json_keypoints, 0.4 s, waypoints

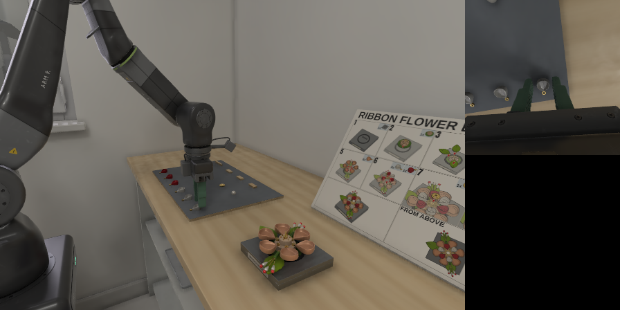R 483 36 35, 0 0 -100, -12 -99 0, 30. Base. Camera 247 -601 346, 45 85 -27, 88 -47 -1
{"arm": {"points": [483.0, 36.1, 155.1, 485.7, 61.2, 35.2, 480.0, 11.8, 35.1]}, "base": [0.0, 0.0, 0.000]}

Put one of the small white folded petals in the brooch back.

{"arm": {"points": [482.9, 35.5, 143.9, 485.8, 59.0, 24.0, 480.0, 12.7, 23.8]}, "base": [0.0, -0.2, 0.000]}
